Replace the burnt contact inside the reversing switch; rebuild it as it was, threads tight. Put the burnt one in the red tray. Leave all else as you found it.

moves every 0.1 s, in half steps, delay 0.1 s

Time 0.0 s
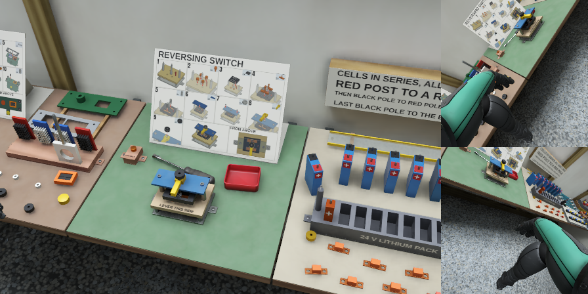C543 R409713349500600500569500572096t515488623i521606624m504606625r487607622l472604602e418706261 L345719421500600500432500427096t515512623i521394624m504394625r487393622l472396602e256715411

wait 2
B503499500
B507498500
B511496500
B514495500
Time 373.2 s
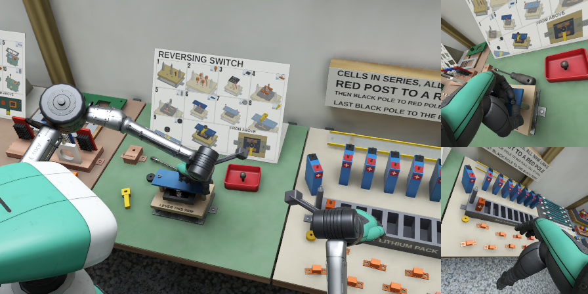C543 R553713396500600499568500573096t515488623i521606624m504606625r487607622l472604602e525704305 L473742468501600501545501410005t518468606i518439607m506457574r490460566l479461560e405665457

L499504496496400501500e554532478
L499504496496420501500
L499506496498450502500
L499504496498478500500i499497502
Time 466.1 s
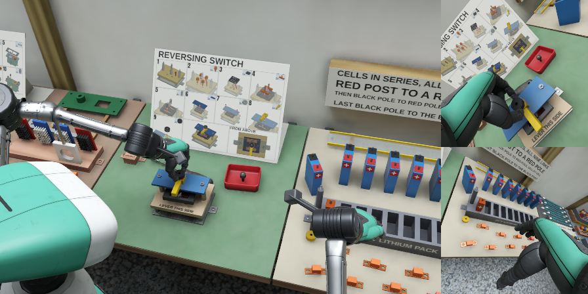C543 R553713397500600499568501573096t515488623i521606624m504606625r487607622l472604602e525704305 L458733474500600500441500419011t515472624i515437626m506455563r490458556l478459551e361668465

L502498498500532498500
hold
hold
L502498498498500500500
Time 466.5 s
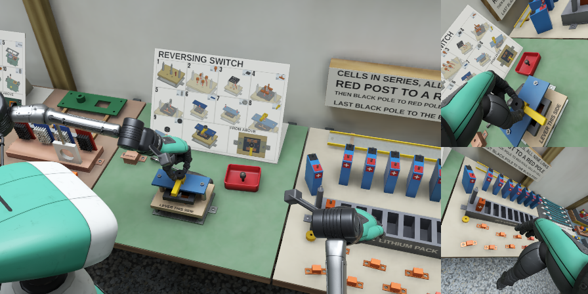C543 R553713397500600499568500573096t515488623i521606624m504606625r487607622l472604602e525704305 L458733474501600501426501432011t515472624i515437626m506455563r490458556l478459551e355672465

L500500498498510502500
L500500500500524500500
L500500498500538500500
L500498498500546500500
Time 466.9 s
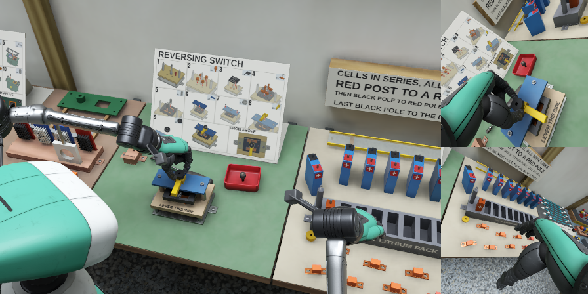C543 R553713396500600499568500573096t515488623i521606624m504606625r487607622l472604602e525704305 L458733474500600500419501441011t515472624i515437626m506455563r490458556l478459551e353673465

L502500498500552500500
L502500498500554498500
L500498498500554498500
L500498498500552500500
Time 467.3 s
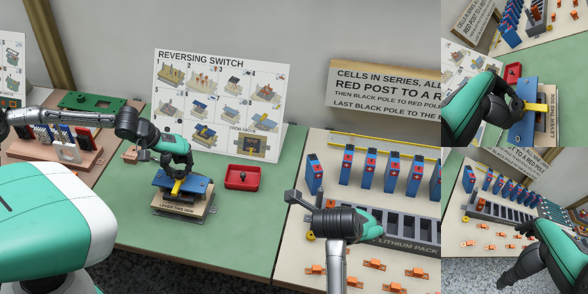C543 R553713397500600499568500573096t515488623i521606624m504606625r487607622l472604602e525704305 L458733474500600500405500470011t516472624i515437626m506455563r490458556l478459551e350677465

L500498498500552500500e508504503
L500498498500554500500
L500498498500554498500
L501498496500552500500
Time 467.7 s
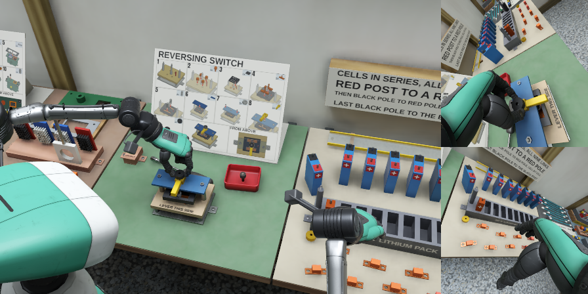C543 R553713397500600499568501573096t515488623i521606624m504606625r487607622l472604602e525704305 L458733474500600500401500512011t518472624i515437626m506455563r490458556l478459551e351679466

L501498496502540500500t498479494i504520493r500499500
L501498496500528500500
L499498496500520500500
L500498498500498500500
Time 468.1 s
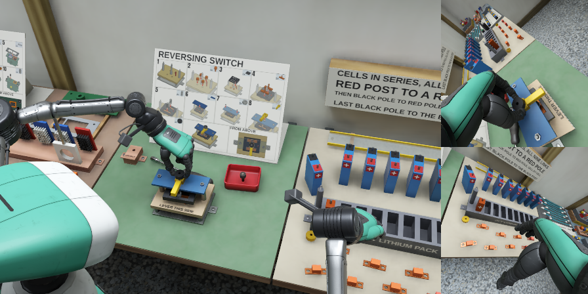C543 R553713397500600499568501573096t515488623i521606624m504606625r487607622l472604602e526704305 L459733474500600500407500535011t519472624i516437626m506455563r490457556l478459551e355681468

Lt496480494
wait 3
Lt497483495i501516494
Lt499494498i500506498
Lt500501500i501500500
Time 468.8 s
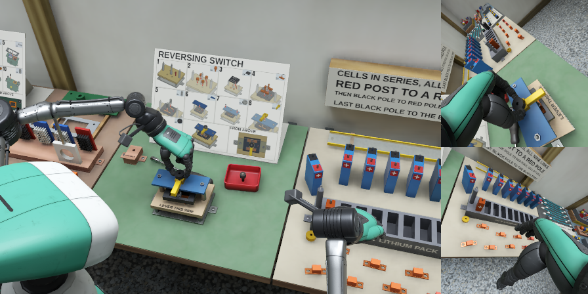C543 R553713397500600499568501573096t515488623i521606624m504606625r487607622l472604602e525704305 L459733474500600500406500535011t518473624i515437626m506455563r490457556l478459551e355681468

Lt500501500i501499500
Lt500501500i501498500
Lt500501500i500498500
Lt499504500i500494500m500500501r500500501l500500501
Lt498510500i499489500m500501505r500501502l500501503
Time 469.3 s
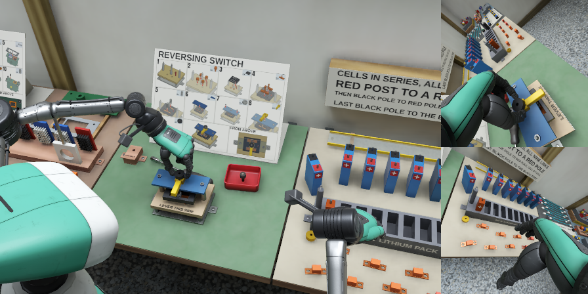C543 R553713396500600499568500573096t515488623i521606624m504606625r487607622l472604602e525704305 L459733473500600500406500535016t518476625i517435626m506455563r490457556l478459551e355681468

Lt498508500m500501506r500502506l501503504
Lt498504500m500500506r500501504l501502505
Lm500500506l501501503
Lt499499500m500500505r500500502
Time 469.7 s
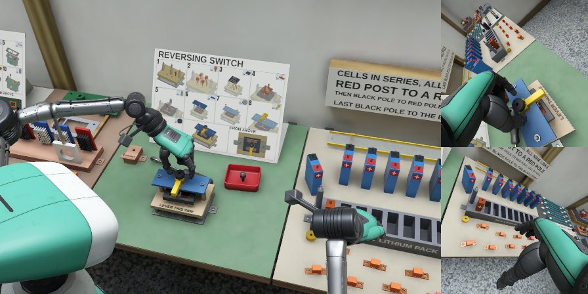C543 R553713396500600499568501573096t515488623i521606624m504606625r487607622l472604602e525704305 L459733473500600500406500535029t516484625i516424626m506456569r490459561l478461555e355681468

Ll500500502
L498498500m500500502r500500502
L498496500r500500502
L500482500r500500502l501500502
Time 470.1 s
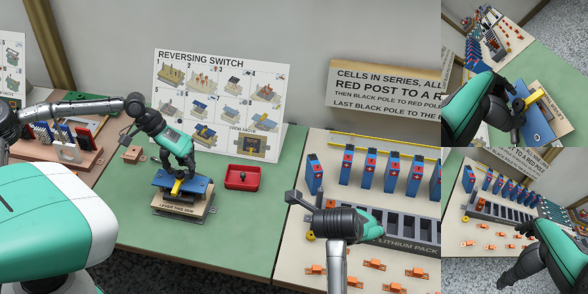C543 R553713396500600499568501573096t515488623i521606624m504606625r487607622l472604602e525704305 L458733473500600500406500535028t515483625i516424626m506456574r490459563l478461558e355681468

L500466498
L495444493r500501501
L488430486500498500500r500501501
L476430474500486500500e468478485
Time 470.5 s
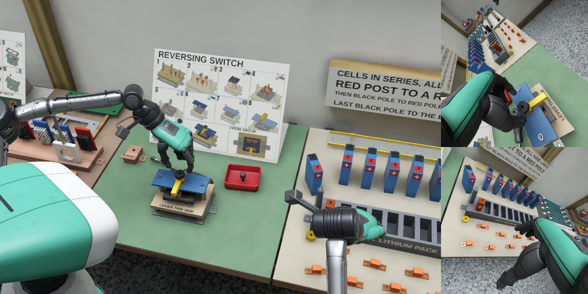C543 R553713396500600499568501573096t515488623i521606624m504606625r487607622l472604602e525704305 L458724473500600500406500535028t515483625i516424626m506456574r490459565l479461559e354680467

L464442460500470500500
L452454444500458500500
L444462434500450502500
L440466431498450502500
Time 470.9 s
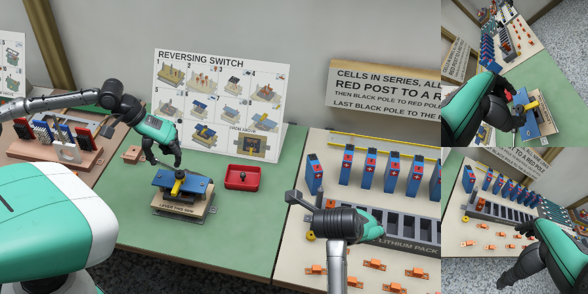C543 R553713396500600499568501573096t515488623i521606624m504606625r487607622l472604602e526705305 L450713464501600501401500512028t515483625i516424626m506456574r490460566l479461559e345677463

L444468434498452502500
L456474448498462502500
L469482465500474502500
L485492481500486502500
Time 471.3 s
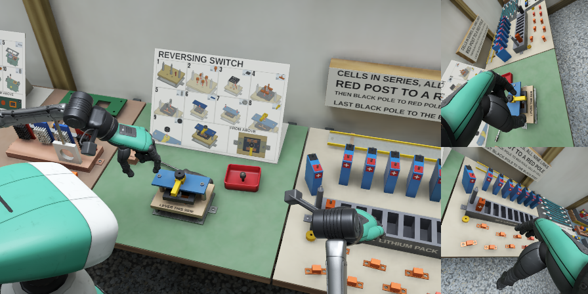C543 R553713396500600499568500573096t515488623i521606624m504606625r487607622l472604602e526705305 L439707452501600501402501481028t515483625i516424626m506456574r490460566l479461559e334681458

L495498493
hold
hold
hold
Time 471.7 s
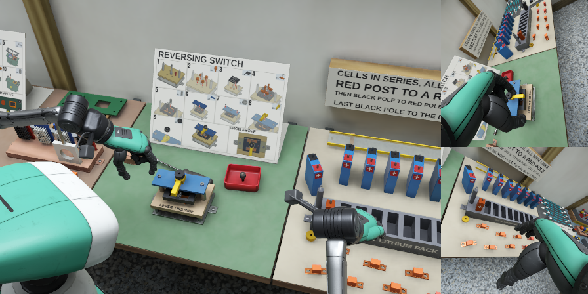C543 R553713396500600499568501573096t515488623i521606624m504606625r487607622l472604602e526705305 L438707450500600501403500477028t515483625i516424626m506456574r490460566l479461559e333681457

hold
hold
hold
hold
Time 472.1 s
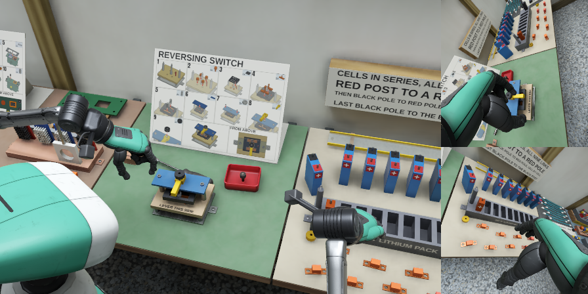C543 R553713396500600499568500573096t515488623i521606624m504606625r487607622l472604602e526705305 L438707450500600501403500477028t515483625i516424626m506456574r490460566l479461559e333681457

hold
hold
hold
hold
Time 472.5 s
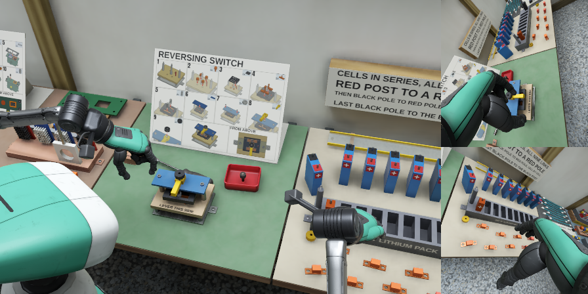C543 R553713396500600499568500573096t515488623i521606624m504606625r487607622l472604602e526705305 L438707450500600501403500477028t515483625i516424626m506456574r490460566l479461559e333681457

done
